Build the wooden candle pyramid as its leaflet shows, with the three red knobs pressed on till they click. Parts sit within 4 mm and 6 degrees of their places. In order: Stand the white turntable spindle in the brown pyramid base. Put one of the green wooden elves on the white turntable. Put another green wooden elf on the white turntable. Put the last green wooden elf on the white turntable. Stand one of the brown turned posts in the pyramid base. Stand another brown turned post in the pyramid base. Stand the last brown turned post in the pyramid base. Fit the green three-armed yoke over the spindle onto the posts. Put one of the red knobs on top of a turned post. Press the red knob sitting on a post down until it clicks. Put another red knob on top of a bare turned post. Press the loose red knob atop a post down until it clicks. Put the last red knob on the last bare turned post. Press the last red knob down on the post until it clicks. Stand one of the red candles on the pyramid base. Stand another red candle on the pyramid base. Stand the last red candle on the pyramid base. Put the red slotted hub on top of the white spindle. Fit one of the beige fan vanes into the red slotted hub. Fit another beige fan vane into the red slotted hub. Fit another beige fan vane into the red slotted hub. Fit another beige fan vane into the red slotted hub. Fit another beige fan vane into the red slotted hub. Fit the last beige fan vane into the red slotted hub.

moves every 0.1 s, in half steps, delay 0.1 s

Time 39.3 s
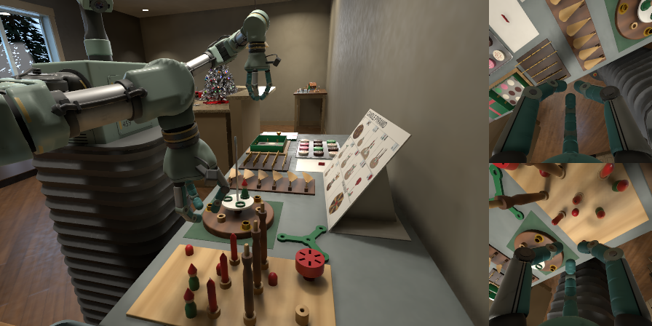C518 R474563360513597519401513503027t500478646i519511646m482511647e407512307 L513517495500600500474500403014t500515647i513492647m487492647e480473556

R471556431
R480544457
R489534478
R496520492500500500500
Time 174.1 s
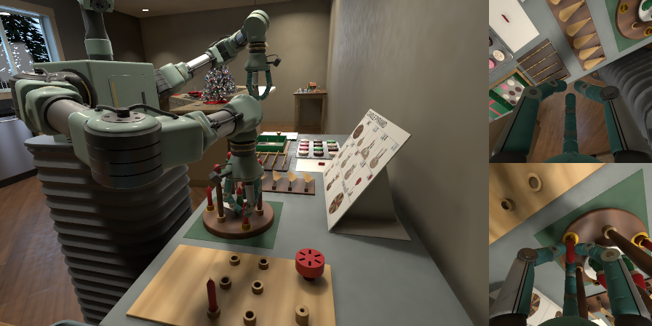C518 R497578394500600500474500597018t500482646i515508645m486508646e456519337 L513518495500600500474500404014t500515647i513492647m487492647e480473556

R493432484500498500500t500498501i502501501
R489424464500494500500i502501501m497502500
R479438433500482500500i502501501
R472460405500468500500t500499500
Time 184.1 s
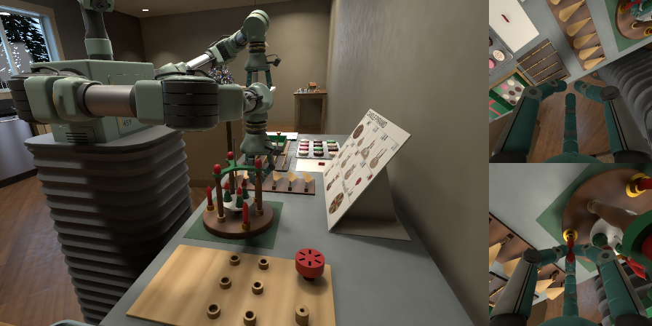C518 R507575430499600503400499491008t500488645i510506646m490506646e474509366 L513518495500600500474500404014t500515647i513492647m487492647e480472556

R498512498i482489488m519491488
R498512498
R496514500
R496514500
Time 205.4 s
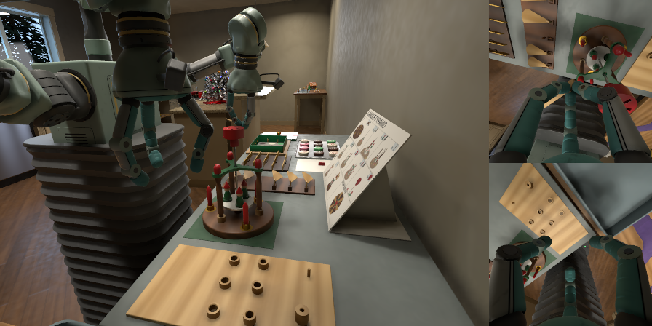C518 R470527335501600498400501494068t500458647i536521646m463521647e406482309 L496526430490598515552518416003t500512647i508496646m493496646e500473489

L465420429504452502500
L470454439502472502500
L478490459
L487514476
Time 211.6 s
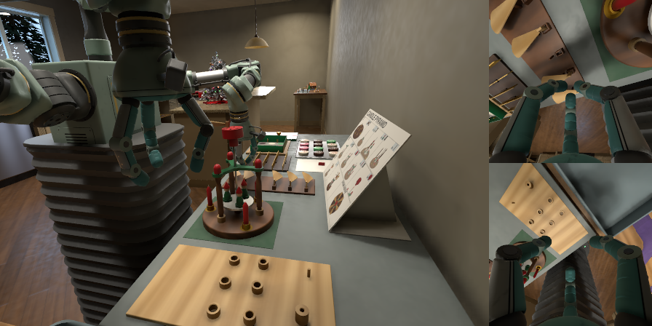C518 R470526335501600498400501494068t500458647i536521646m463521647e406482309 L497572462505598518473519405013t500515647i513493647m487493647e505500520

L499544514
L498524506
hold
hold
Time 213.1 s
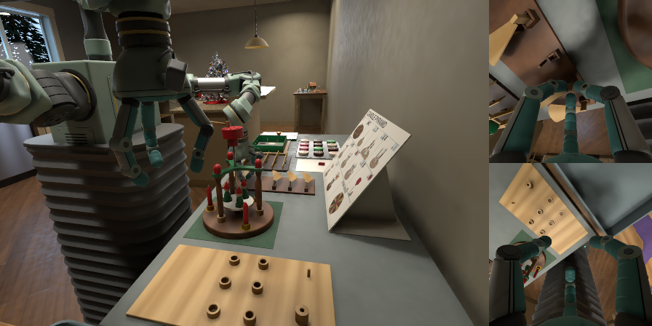C518 R470527335501600498400501494068t500458647i536521646m463521647e406482309 L496586465505598519473520406013t500515647i513493647m487493647e505508520

hold
hold
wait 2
Lt500497500i493504498m507504498
hold
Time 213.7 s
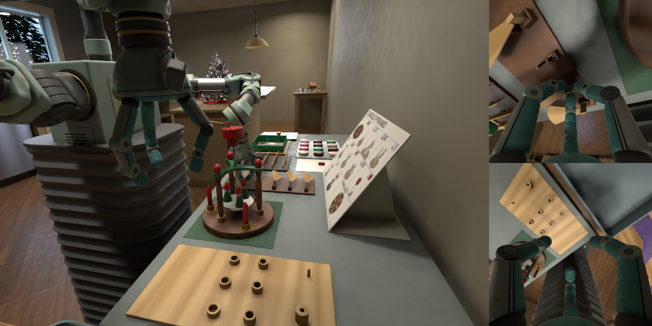C518 R470527335501600498400501494068t500458647i536521646m463521647e406482309 L496587465505598519473520406012t500515647i512494647m488493647e505508520

Li493504498m507504498
Li493504498m507503498
Li491503496m509503497
Li490503495m510502496
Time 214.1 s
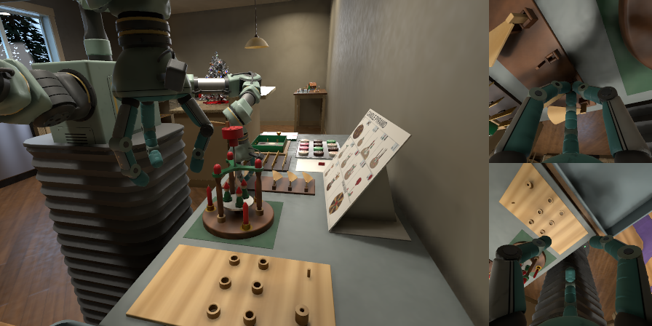C518 R470527335501600498400501494068t500458647i536521646m463521647e406482309 L496587465505598519473520406003t500512647i508497646m492497646e505508520

Li488502494m512502494
Lm513501494
Li487500494m513500494
hold
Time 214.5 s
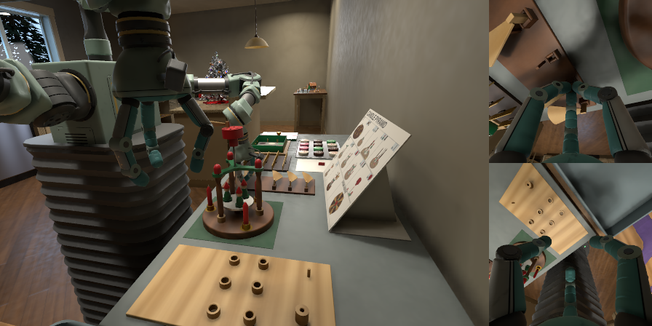C518 R470527335501600498400501494068t500458647i536521646m463521647e406482309 L496587465505598519473520406003t500512647i507497646m492497646e505508520

hold
L498478502
L500456502
L502422496
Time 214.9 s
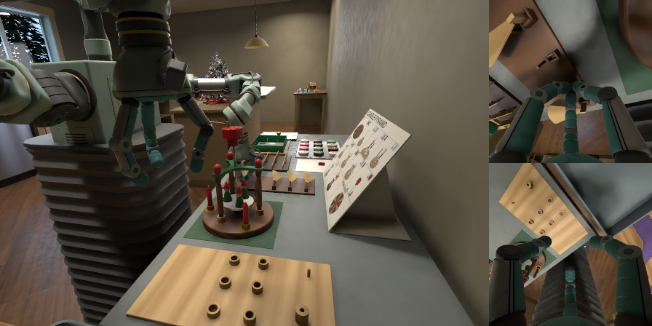C518 R470527335501600498400501494068t500458647i536521646m463521647e406482309 L496584465505598519473520406003t500512647i507497646m492497646e505507520

L503398486500502500500
L507384470498516502500
L510382456496532504500
L514390443494556506500
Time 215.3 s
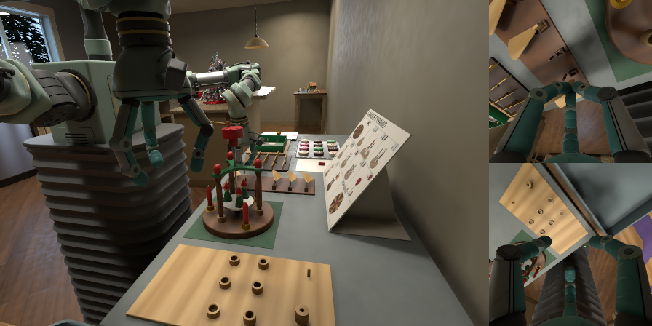C518 R470526335501600498400501494068t500458647i536521646m463521647e406482309 L498568461505598518467519408003t500512647i507497646m492496646e505495518

L514398435492574508500
L515404429490588508500
L517406427490594506500
L517408427492596504500
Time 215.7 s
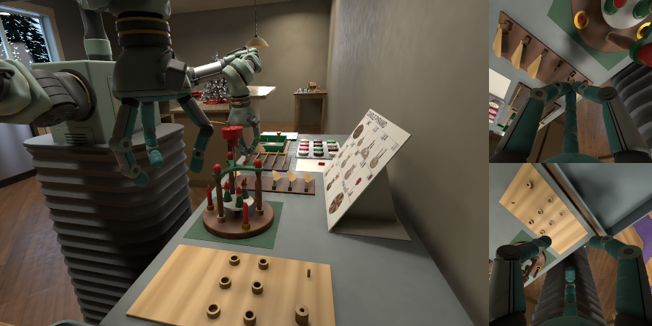C518 R470527335501600498400501494068t500458647i536521646m463521647e406482309 L500553450507599511431513429003t500512647i507497646m492496646e503483513

L517408425492598502500
L515408427492598500500
L513406425492598498500
L509406426494598494500
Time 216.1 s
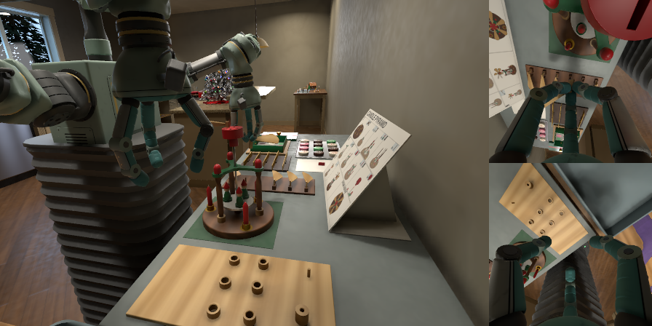C518 R470527335501600498400501494068t500458647i536521646m463521647e406482309 L503539438510600502404510473003t500512647i507497646m492496646e501473507

L503406426494598492500
L493408428496598490500
L483408431496596488500
L463414435497594486500e478458461
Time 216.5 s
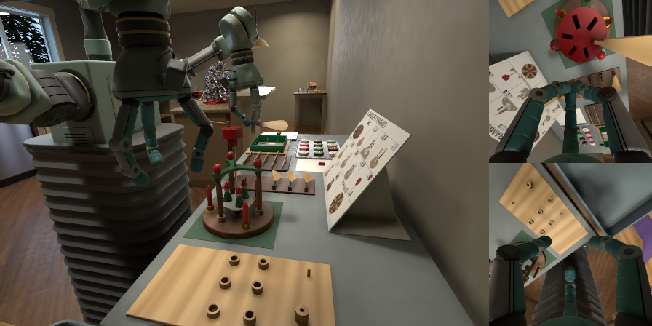C518 R470527335501600498400501494068t500458647i536521646m463521647e406482309 L504525426513599493404514524003t500512647i507497646m492496646e497464500

L448422444497590486500
L438442454498576488500
L441462466498558490500
L453488478498536494500
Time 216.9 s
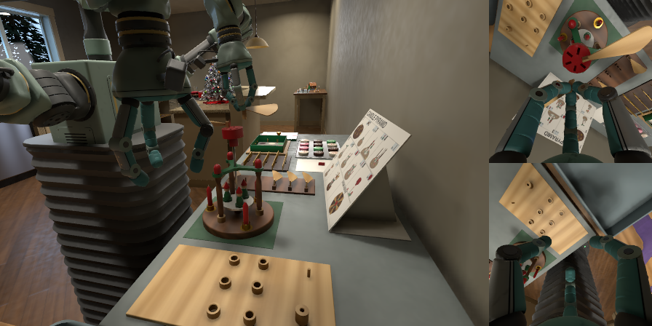C518 R469527335501600498400501494068t500458647i536521646m463521647e406482309 L496515417515598486424521562003t500512647i507497646m492496646e494459495

L467508485
L482518495
L492520498
L496516502500500500500
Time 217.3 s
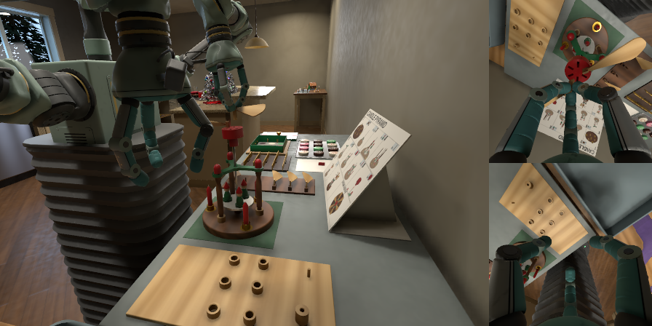C518 R470527335501600498400501494068t500458647i536521646m463521647e406482309 L492517415515598484429522567003t500512647i507497646m492496646e494460493

L498512504
L498506504
hold
hold
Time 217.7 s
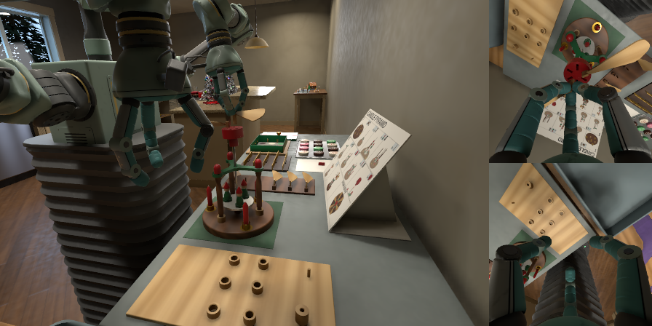C518 R470527335501600498400501494068t500458647i536521646m463521647e406482309 L492518415515598485429522567003t500512647i507497646m492496646e495460493

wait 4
L498500500
L498502498502498500500
L500506494
L500508494502496498500
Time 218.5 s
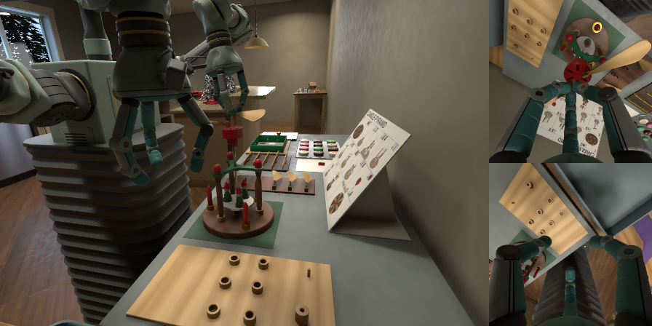C518 R470527335501600498400501494068t500458647i536521646m463521647e406482309 L492519414515598485429521567003t500512647i507497646m492496646e495461492

L502508494
L502508498
L504508502
L502506504
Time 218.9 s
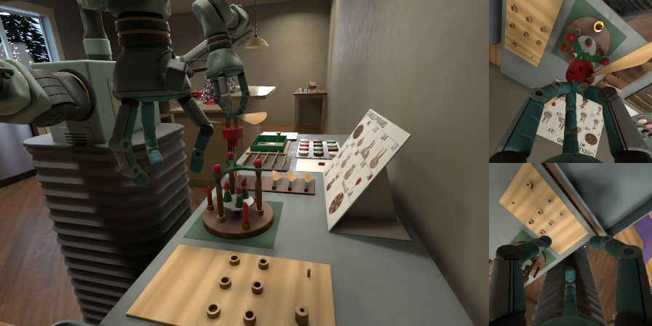C518 R470527335501600498400501494068t500458647i536521646m463521647e406482309 L492521413516598486428522566003t500512647i507497646m492496646e495461491

L500506504
L498506504
L496508502
L496510502500502500500
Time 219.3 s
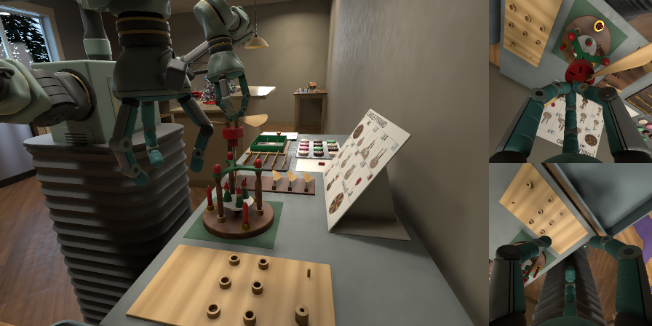C518 R470527335501600498400501494068t500458647i536521646m463521647e406482309 L493522413516598486428521566003t500512647i507497646m492496646e495462491

L498512502
L498514502500504500500
L498514504500504500500
L498514504
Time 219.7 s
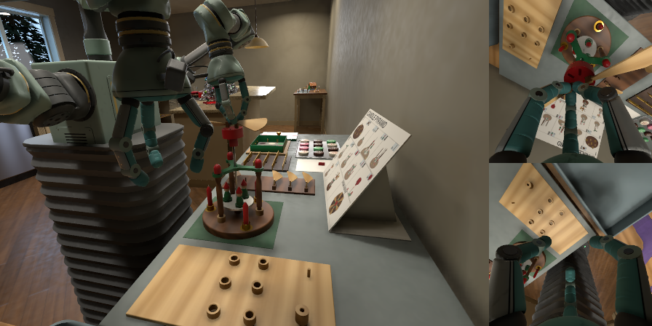C518 R470527335501600498400501494068t500458647i536521646m463521647e406482309 L493524413516598486429521567003t500512647i507497646m492496646e496463491

L498510504
hold
hold
Li489500495m511500495
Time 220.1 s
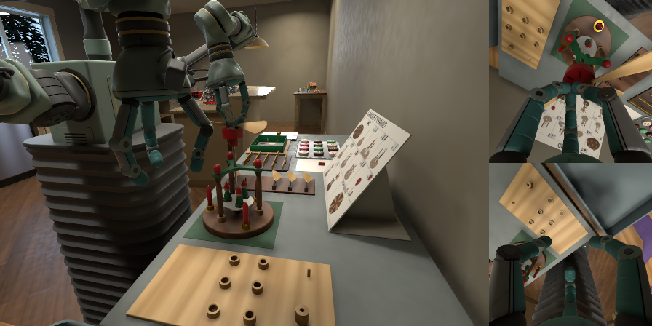C518 R470527335501600498400501494068t500458647i536521646m463521647e406482309 L493526413516598486430521568002t500511646i507497646m492497646e496464491

Lt500503501
L498498502t500504501
hold
Lt500505502
hold
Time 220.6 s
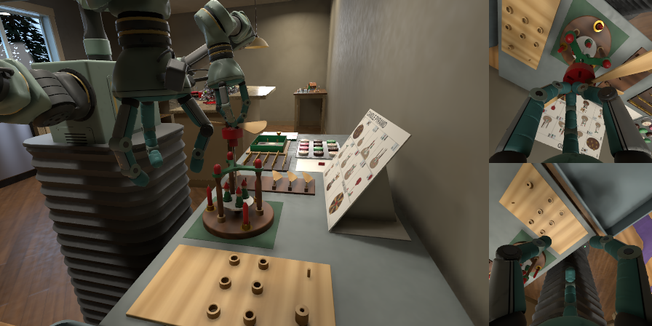C518 R470527335501600498400501494068t500458647i536521646m463521647e406482309 L493526413516598486430521568002t500511646i507497646m492497646e496464491

hold
hold
Lt500500501i492501496m508501496
Lt500499500i497500499m503500499
Lt500501500i501500500m499500500
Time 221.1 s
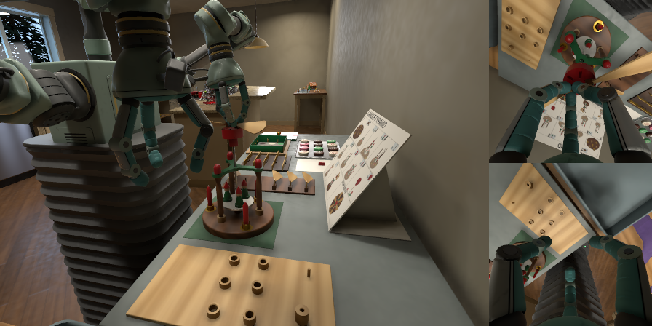C518 R470527335501600498400501494068t500458647i536521646m463521647e406482309 L493526413516598486430521568002t500511647i508497646m492497646e496464491

L498496504t500503500i502499500m498499500
L500482506t500505500i503498500m497498500
L506468512500496500500t500505500
L525474529500476504500m498498500
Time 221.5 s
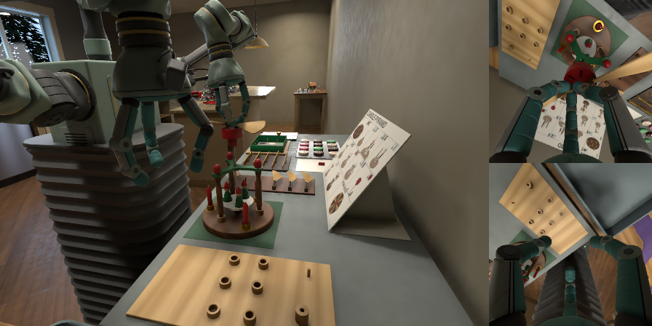C518 R470527335501600498400501494068t500458647i536521646m463521647e406482309 L493524413516598486430521568009t500515646i511496646m489496646e496463491

L542492550500450508500t500500501i502497500m498497500
L549516568500428512500t500499500
L543532580501414514500t500499500i502498500
L525542585500408512500
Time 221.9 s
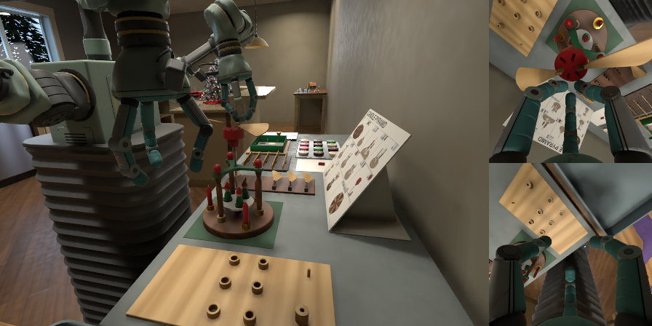C518 R470527335501600498400501494068t500458647i536521646m463521647e406482309 L499525422514599491411517543013t500515647i512493646m488493646e497464498

L507546588502406510500
L489550586502406508500
L477550585504406506500
L467550585504404506500
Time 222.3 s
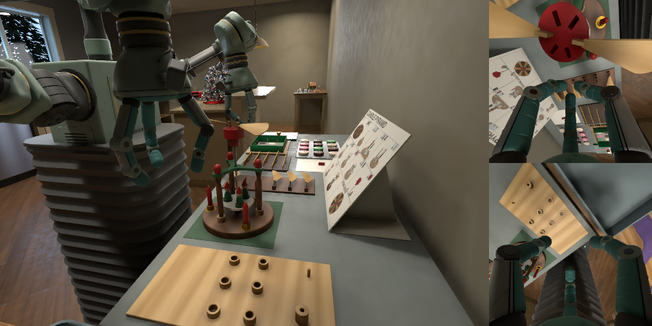C518 R470527335501600498400501494068t500458647i536521646m463521647e406482309 L500533435512599499401512494013t500515646i513493646m487493646e499469506

L463550583504404504500
L461550584506404502500
L459548582506404500500
L457550580508404498500
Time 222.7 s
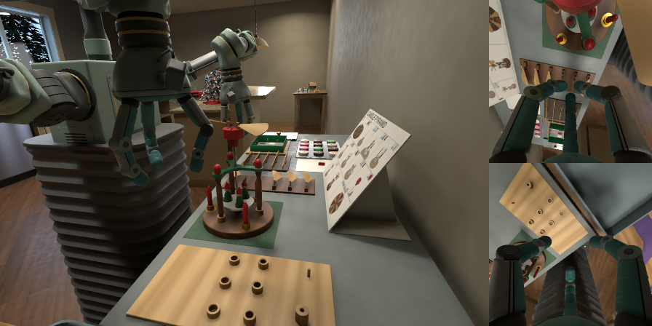C518 R470527335501600498400501494068t500458647i536521646m463521647e406482309 L494541448509599507416511447013t500515646i513493646m487493646e500474513

L457550580508404496500e511552536
L457556576508406494500e511556532
L461562572508410492500
L464576565508430494500
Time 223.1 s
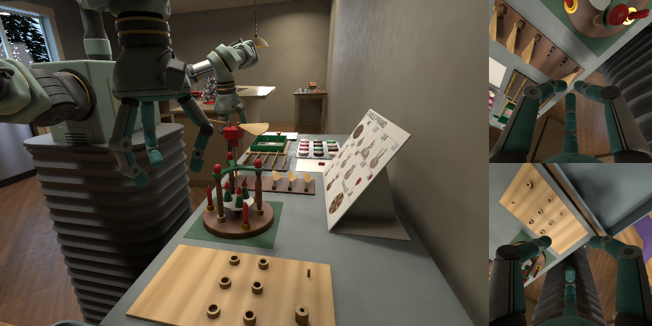C518 R470527335501600498400501494068t500458647i536521646m463521647e406482309 L487549460506599515453516413013t500515646i513493646m487493646e502482519

L468592559506454496500
L476608545502476498500
L483618531
L491610516
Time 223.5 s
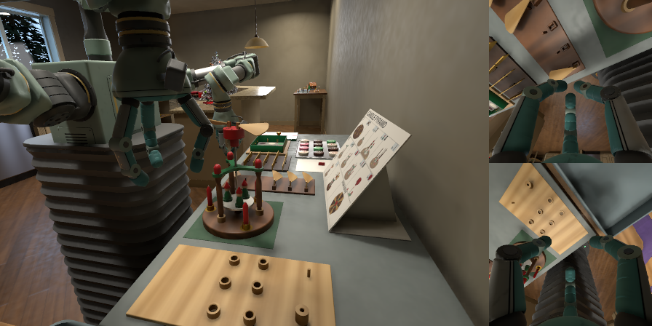C518 R470527335501600498400501494068t500458647i536521646m463521647e406482309 L483565468505598518472519406013t500515646i513493646m487493646e504494522

L494594508
L496568504
L498544502
L498524502
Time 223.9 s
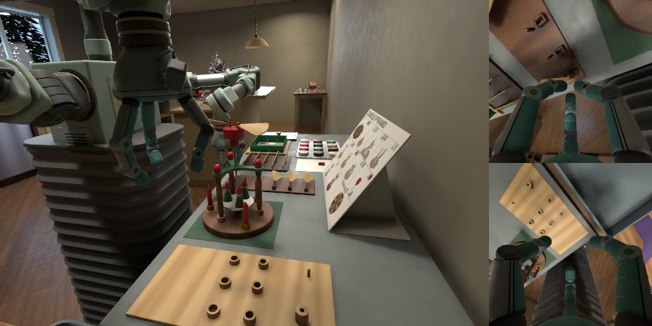C518 R470527335501600498400501494068t500458647i536521646m463521647e406482309 L483578469504598518472519406013t500515646i513493646m487493646e504503521

hold
hold
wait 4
L498512500502500500500
L498528500
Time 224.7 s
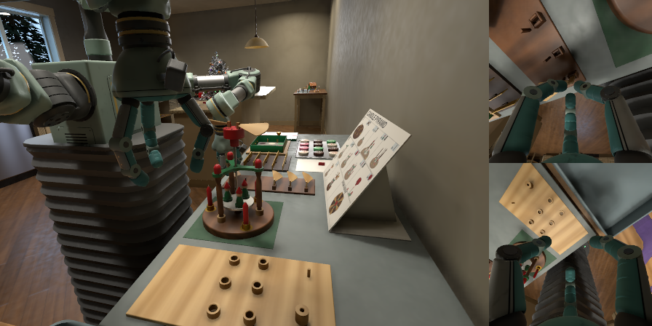C518 R470527335501600498400501494068t500458647i536521646m463521647e406482309 L483580468505598518472519406013t500515646i513493646m487493646e505504521

L498540500
L498538502
L498526502
hold
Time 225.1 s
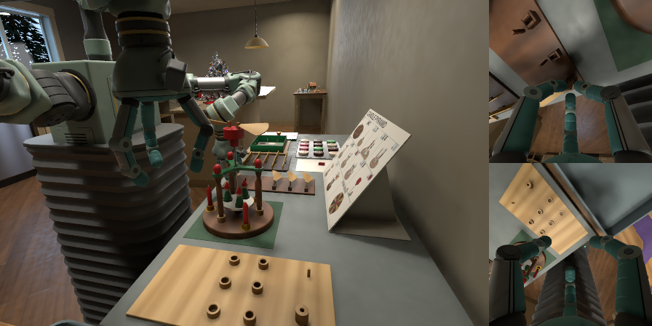C518 R470527335501600498400501494068t500458647i536521646m463521647e406482309 L483585468504598519472519406013t500515646i513493646m487493646e505508520

hold
L498500502
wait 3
Lt500497500i494503499m506504499
hold
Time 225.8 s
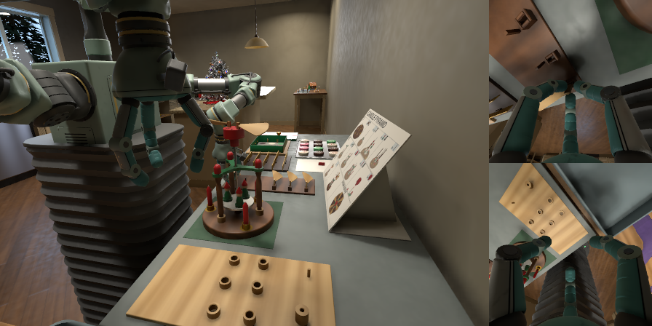C518 R470527335501600498400501494068t500458647i536521646m463521647e406482309 L483587468505598519472519406013t500515646i513493646m487493646e505509519

Li494503498m506504498
Li493504498m507503498
Li493504497m509503496
Li492503497
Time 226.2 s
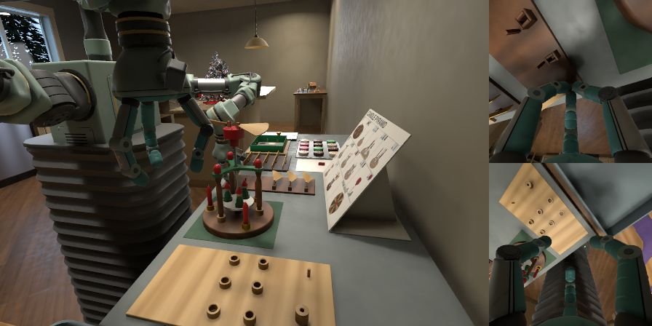C518 R470527335501600498400501494068t500458647i536521646m463521647e406482309 L483587468505598519472519406004t500512646i509496646m492497646e505509519

Li491502496m511502495
Li489501495m512501494
Li488501494m513500493
Li487500493m514499493
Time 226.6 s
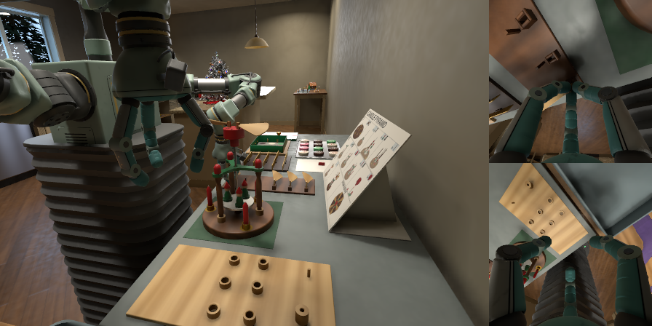C518 R470527335501600498400501494068t500458647i536521646m463521647e406482309 L483587468505598519472519406003t500512646i508497646m493497646e505509520

hold
hold
L498478502
L500456502
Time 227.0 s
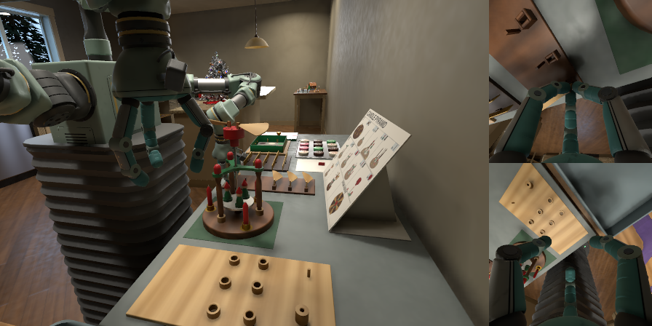C518 R470527335501600498400501494068t500458647i536521646m463521647e406482309 L483587468505598519472519406003t500512646i508496646m493496645e505508519

L504422496
L508400488
L515386471500508500500
L522384457498516500500
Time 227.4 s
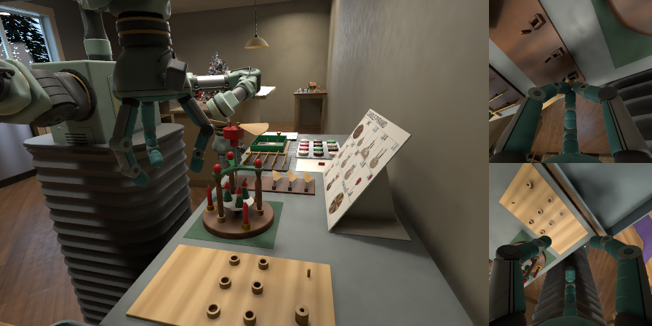C518 R470527335501600498400501494068t500458647i536521646m463521647e406482309 L484576467505598519472519406003t500512646i508496646m494496645e505499519

L528388445498528500500
L534396437498538500500
L537402433498546500500
L539406430498548500500
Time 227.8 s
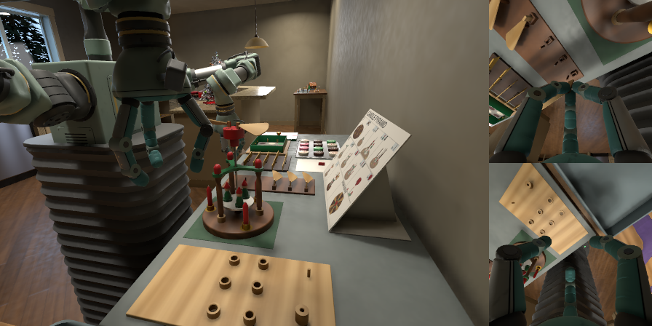C518 R470527335501600498400501494068t500458647i536521646m463521647e406482309 L488559458507598517459518411003t500512646i508496646m494496645e504485513

L539406428498550500500
L537406429498550500500
L535406427498550498500
L533406427500550498500
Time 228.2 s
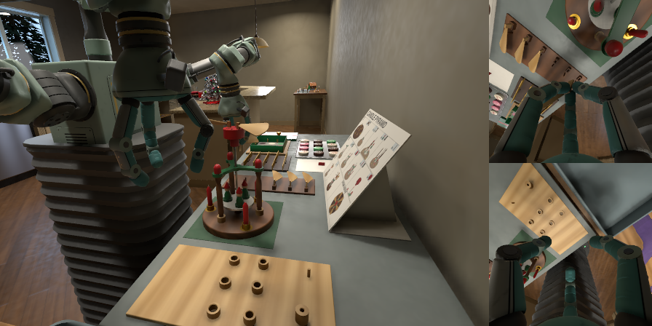C518 R470527335501600498400501494068t500458647i536521646m463521647e406482309 L495544447511598514436518425003t500512646i508496646m494496645e501474506

L529406425500550496500
L525406423500550496500
L515406421500550496500
L503408422502548496500
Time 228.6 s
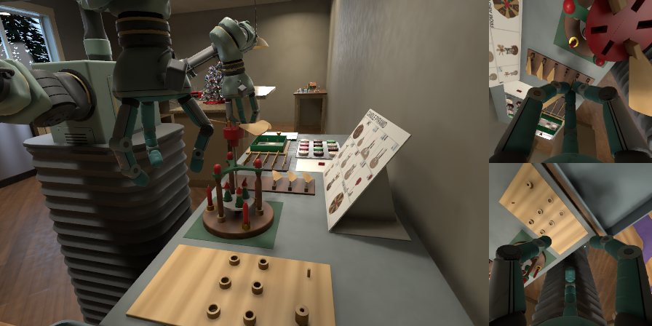C518 R470527335501600498400501494068t500458647i536521646m463521647e406482309 L500530434516598510419519444003t500512646i508496646m494496645e497463497

L485414425502548496500
L465424427502546496500e467458433
L456444438502538496500
L452466448502528498500
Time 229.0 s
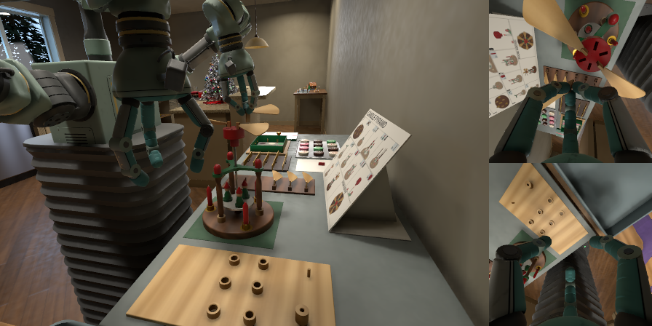C518 R470527335501600498400501494068t500458647i536521646m463521647e406482309 L498517422520598507408521467003t500512646i508496646m494496645e491456487

L463490465
L475508479500508500500
L488518490
L494520498
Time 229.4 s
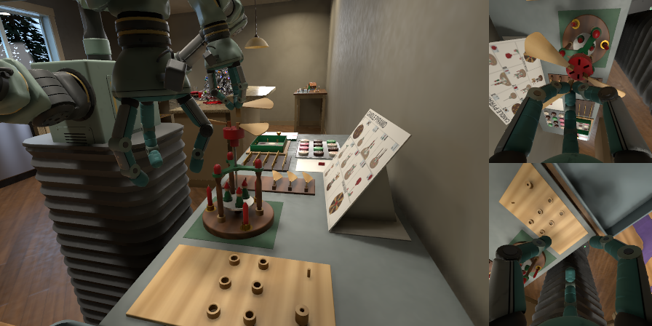C518 R469527335501600498400501494068t500458647i536521646m463521647e406482309 L493515416521598506405522476003t500512646i508496646m494496645e490455482

L496516502
L496512502
hold
L498502502
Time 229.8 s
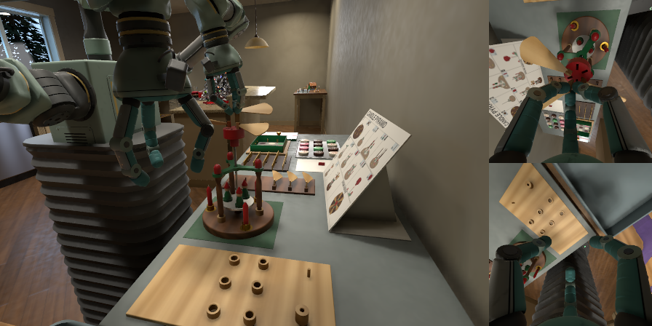C518 R470527335501600498400501494068t500458647i536521646m463521647e406482309 L493518415521598505405522476003t500512646i508496646m494496645e491457482

hold
hold
hold
L498498504
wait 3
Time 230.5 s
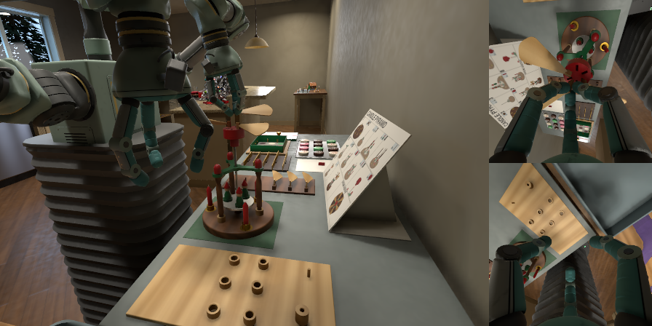C518 R470527335501600498400501494068t500458647i536521646m463521647e406482309 L493519415521598506405522476003t500512646i508496646m494496645e491457482

hold
L502500504498498504500
L506504504494498506500
L510508504492496510500
L510508504492496510500
L508508506494498508500
